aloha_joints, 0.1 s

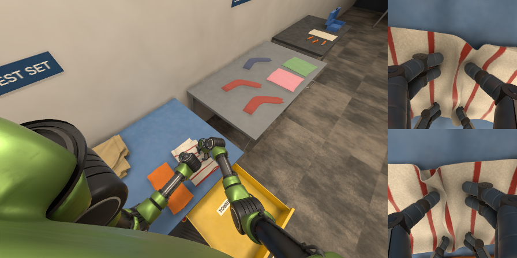R joints -33 18 65 27 -51 144, 507 118 817, -9 5 -99, -51 -86 0, 31, tips 0 -25 145, 12 21 145, -12 24 146. L joints -19 -14 102 -39 -76 -94, 409 176 817, 10 -6 -99, 52 86 0, 29, tips 0 25 145, 12 -20 145, -12 -23 146. Torso joints 718. Base. Head 20 55. Camera 99 26 1713, 54 20 -82, 34 -94 0
[-0.332, -0.246, 1.786, -0.683, -1.328, -1.641, 0.23, 0.000, 0.025, 0.145, 0.012, -0.020, 0.145, -0.012, -0.023, 0.146, -0.574, 0.316, 1.141, 0.477, -0.893, 2.521, 0.24, 0.000, -0.025, 0.145, 0.012, 0.021, 0.145, -0.012, 0.024, 0.146, 0.718, 0.000, 0.000, 0.000, 0.349, 0.959]

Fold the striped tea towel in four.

[-0.334, -0.248, 1.782, -0.685, -1.324, -1.635, 0.00, 0.000, -0.002, 0.134, 0.012, -0.002, 0.139, -0.012, -0.002, 0.139, -0.573, 0.315, 1.134, 0.482, -0.891, 2.517, 0.00, 0.000, 0.001, 0.134, 0.012, 0.003, 0.139, -0.012, 0.003, 0.139, 0.718, 0.000, 0.000, 0.000, 0.349, 0.959]
